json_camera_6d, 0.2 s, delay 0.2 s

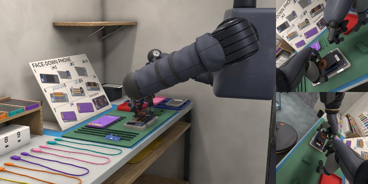R 51 45 1624, -1 98 20, -40 18 -90, 19, tips 16 23 107, 17 71 108, 6 43 74, -10 40 66, -22 39 60. L 14 97 1503, 0 98 20, 91 8 -40, 23, tips 16 -21 106, 17 -73 108, 7 -44 67, -10 -42 59, -22 -41 54. Base. Camera 1291, 0 -98 -20
{"right": {"position": [0.051, 0.045, 1.624], "rotation": [0.915, 0.085, -0.394, -0.403, 0.180, -0.897], "gripper": 0.019, "thumb": [0.016, 0.023, 0.107], "index": [0.017, 0.071, 0.108], "middle": [0.006, 0.043, 0.074], "ring": [-0.010, 0.040, 0.066], "little": [-0.022, 0.039, 0.060]}, "left": {"position": [0.014, 0.097, 1.503], "rotation": [0.408, -0.180, 0.895, 0.913, 0.078, -0.401], "gripper": 0.023, "thumb": [0.016, -0.021, 0.106], "index": [0.017, -0.073, 0.108], "middle": [0.007, -0.044, 0.067], "ring": [-0.010, -0.042, 0.059], "little": [-0.022, -0.041, 0.054]}, "base": [0.000, 0.000, 0.000]}

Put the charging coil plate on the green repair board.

{"right": {"position": [0.051, 0.045, 1.624], "rotation": [0.915, 0.085, -0.394, -0.403, 0.180, -0.897], "gripper": 0.019, "thumb": [0.016, 0.022, 0.107], "index": [0.017, 0.071, 0.108], "middle": [0.007, 0.043, 0.074], "ring": [-0.010, 0.040, 0.067], "little": [-0.021, 0.039, 0.060]}, "left": {"position": [0.013, 0.087, 1.496], "rotation": [0.408, -0.180, 0.895, 0.913, 0.078, -0.401], "gripper": 0.008, "thumb": [0.017, -0.024, 0.106], "index": [0.017, -0.068, 0.106], "middle": [0.007, -0.044, 0.066], "ring": [-0.010, -0.042, 0.059], "little": [-0.021, -0.041, 0.054]}, "base": [0.000, 0.000, 0.000]}
